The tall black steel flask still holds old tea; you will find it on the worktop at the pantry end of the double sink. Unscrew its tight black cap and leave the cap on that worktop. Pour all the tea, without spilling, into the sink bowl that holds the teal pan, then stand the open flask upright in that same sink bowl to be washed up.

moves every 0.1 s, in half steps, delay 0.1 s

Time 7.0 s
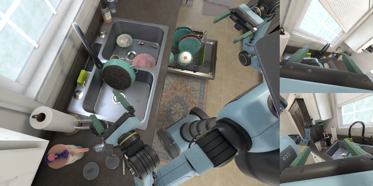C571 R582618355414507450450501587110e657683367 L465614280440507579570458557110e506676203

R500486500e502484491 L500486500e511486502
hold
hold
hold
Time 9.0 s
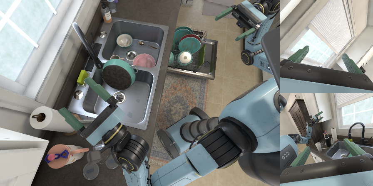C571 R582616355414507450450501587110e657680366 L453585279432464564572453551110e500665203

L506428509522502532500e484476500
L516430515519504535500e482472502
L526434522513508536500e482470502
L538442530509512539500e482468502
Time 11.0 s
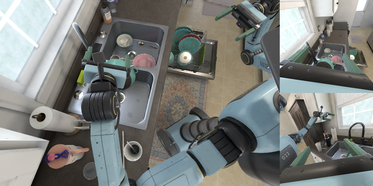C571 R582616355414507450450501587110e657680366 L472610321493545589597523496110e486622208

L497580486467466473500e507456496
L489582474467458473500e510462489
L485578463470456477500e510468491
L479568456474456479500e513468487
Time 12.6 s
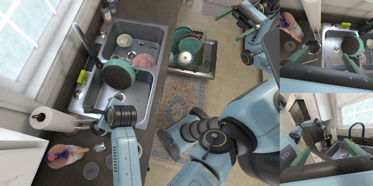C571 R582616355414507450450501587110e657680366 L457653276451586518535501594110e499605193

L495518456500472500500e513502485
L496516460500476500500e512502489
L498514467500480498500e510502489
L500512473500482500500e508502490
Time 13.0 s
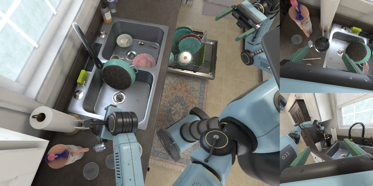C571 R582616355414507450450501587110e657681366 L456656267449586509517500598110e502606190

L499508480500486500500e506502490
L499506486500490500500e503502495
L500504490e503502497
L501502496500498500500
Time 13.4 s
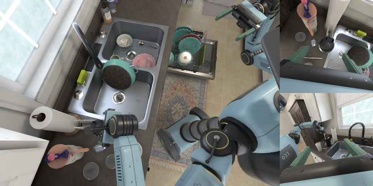C571 R582616355414507450450501587110e657681366 L456658264448586505510500600110e503606188

hold
hold
L490514502
L481530505
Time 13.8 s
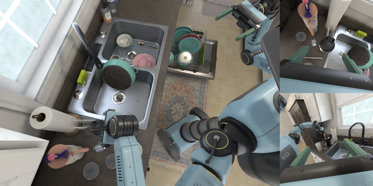C571 R582616355414507450450501587110e657680366 L455659264448586505509500600110e503606189

L474544504
L472552505500502500494
L468554504
L468552504
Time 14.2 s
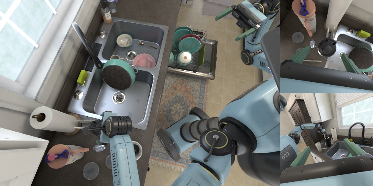C571 R582616355414507450450501587110e657681366 L449670265449586505510500600104e499609191

L474544502500500500497
L480534503500500500496
L486524501
L490516502
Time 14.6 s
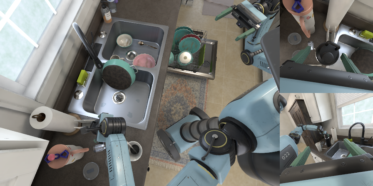C571 R582616355414507450450501587110e657681366 L444678265449586505510500600100e496611194

L494508501
hold
hold
L501500498500500500460
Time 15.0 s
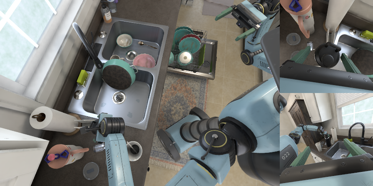C571 R582616355414507450450501587110e657681366 L443679265449586505510500600100e496612194

L500500498500500500460
L500500500500500500460
L500502500500500500460
L500502500500500500490
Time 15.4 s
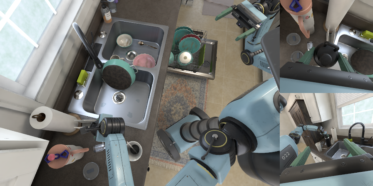C571 R582616355414507450450501587110e657681366 L443679265449586505510500600073e496612194

L500502500500500500490
L500502500500500500490
hold
hold
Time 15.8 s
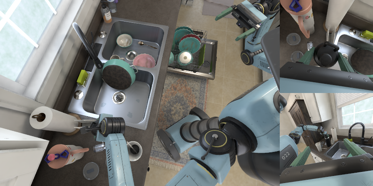C571 R582616355414507450450501587110e657681366 L444679265448586505510500600073e496612194

hold
R500500500
hold
hold
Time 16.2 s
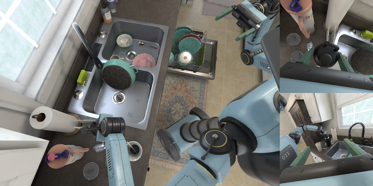C571 R582616355414507450450501587110e657681366 L444679265448586505510500600073e496612194

L500486502
R498504500 L503468505
R490520500500498500500 L509446518500504500500
R480540501501496498500 L525436533500508502500
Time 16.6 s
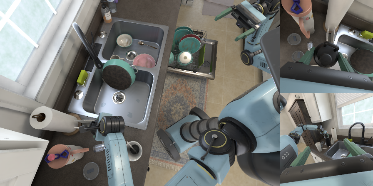C571 R581618355414508450449501586110e657682365 L445673267450586505511501599073e496612194

R467562502501496498500 L544452555502518501500
R459576500501494498500 L562474569502528501500
R453586501501494498500 L570490576500532500500
R451592502503494497500 L573496579500534500500
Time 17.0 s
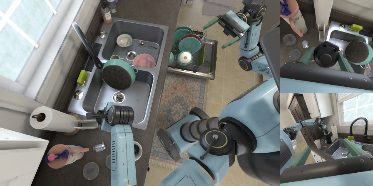C571 R572634355416510446446501584110e656688358 L457666281451586514529501596073e492615198

R451596502503492495500e485526464 L575500581502534500500
R451596502503492495500e482520467 L577498578502534500500
R449594500503494495500e483516471 L577498578500534500500
R449594500503494497500e480512478 L577498578500536500500
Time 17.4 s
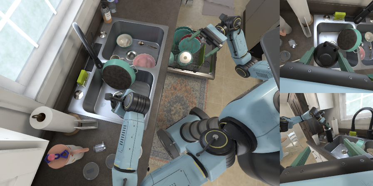C571 R561655355420513441441501581110e652693351 L473667298456586526553501585073e485626210

R450594504503494497500e479510482 L577500580502534500500
R451594502503492495500e474506486 L577500580502534500500e477552584
R451594502503492495500 L577498580502536500500
R449594502503494497500 L577498578500536500500
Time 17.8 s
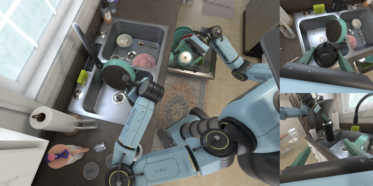C571 R550675356424516436436500577110e646694348 L490667315465586538573500568073e479638228

R449594502503494497500 L579500580500534500500
R451592502503494495500 L579498580502534500500
R457582502503494495500 L579498580502536500500
R465570500503496497500 L578498576502536500500
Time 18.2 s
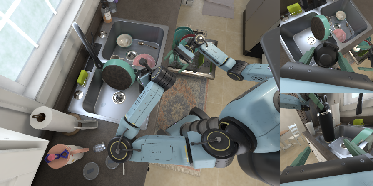C571 R539695356428519433432501573110e638692348 L507667332476586545589500546073e480647250

R473552500503498497500 L570498567502530500500
R480536501503498497500 L559498558500526500500
R490518500 L545498542500520500500
L530496530502514500500
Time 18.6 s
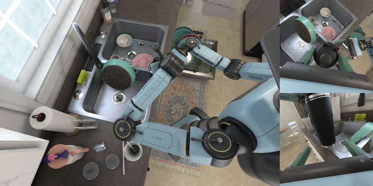C571 R534703356430521432430500571110e632689348 L520668345486586549596500528073e483650266

L516496515
R502500500 L505496503500502500500
hold
hold
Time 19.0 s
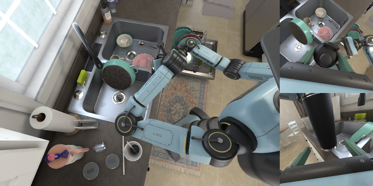C571 R534703356430521432430500572110e633690348 L522668347487586550597500524073e484650268

hold
R489502488
R476502477
R465504465e474500478
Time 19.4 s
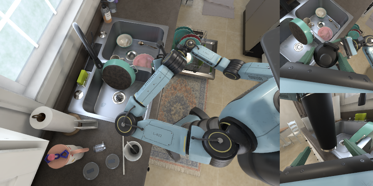C571 R532704354430521432430500572110e631690347 L522668347487586550597500525073e484650268

R460506460
R459508459
R460510460500500500497
R462508464
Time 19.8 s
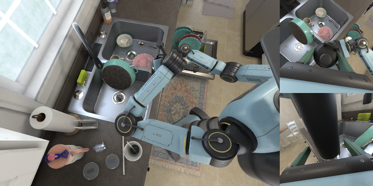C571 R523706345430521432430500572108e625689342 L522668347487586550597500525073e484650268

R470508470
R480506478
R486504485
hold
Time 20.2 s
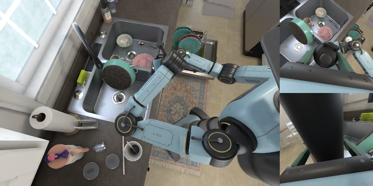C571 R518707340430521432430500572107e621688340 L522668347487586550597500525073e484650268

hold
R500500500500500500460
R500500500500500500460
R500500498500500500460
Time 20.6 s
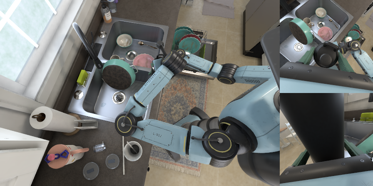C571 R517707340430521432430500572089e621688340 L522668347487586550597500524073e484650268

R501500498500500500460
R501500498500500502490
R502500500500500502490
R502500500500500500490
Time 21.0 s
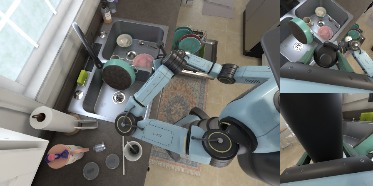C571 R517707340430521432430501572085e621688340 L522668347488586549597500524073e484650268

hold
hold
hold
hold
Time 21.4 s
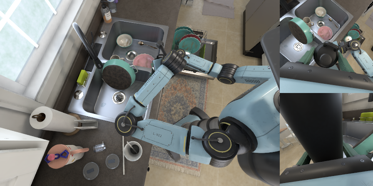C571 R517707340430521432430501572085e621688340 L522668347488586549597499524073e484650268

L500500500502500501527
R500500498500500502500
R500498498 L500498500
hold
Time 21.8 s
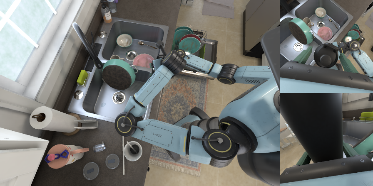C571 R517708340430521432430500572085e621688340 L522667347488586550597500524100e484650268

hold
hold
L502502500494506501500
L501502498483516506500
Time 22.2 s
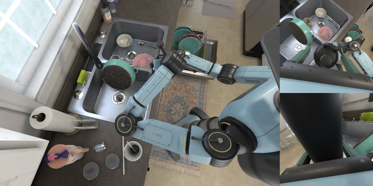C571 R517707340430521432430500572085e621688340 L522668347488586549597500523100e484650268

L501500498473526509500
L501498498467534508500e501466531
L503498497462542505500e500446533
L503496495458550504500e497428530
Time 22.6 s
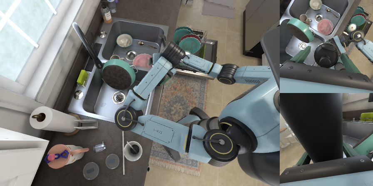C571 R517707340430521432430500572085e621688340 L523668347493595529600509496100e485642275

L503496495460562504500e500430527
L501496496466576504500e507440527
L501498496476586504500e507458519
L501498498484590504500
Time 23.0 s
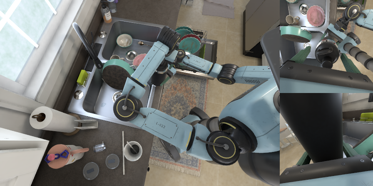C571 R517707340430521432430500572085e621688340 L523667346499600506582504442100e485629280

R500496500 L501500498490590502500
L500502498494590501500
L500500500496592501497
L502500500499592502500
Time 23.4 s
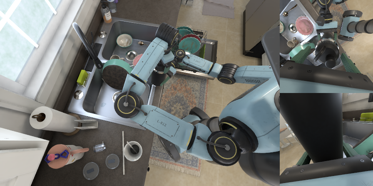C571 R517707340430521432430500572085e621687340 L523667346500600500526500403097e486628282

L502502500499592502500
L500502500499592502500
L500502500500592500500
L500502500500592500500
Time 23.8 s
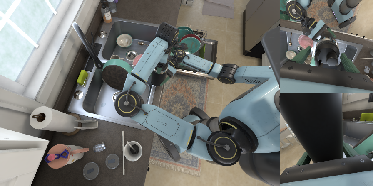C571 R517707340430521432430500572085e621687340 L523668346500600500457500410097e486628282

L500502500500592502500
L500502500500592502500
L500502500500592502500
L500502498500592500500
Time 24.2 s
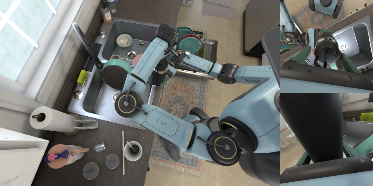C571 R517707340430521432430500572085e621687340 L523668346500600500409500458097e486629282

L501504498500588500496
L502504500500580502500
L500502500500566502495
L500502500500550500500
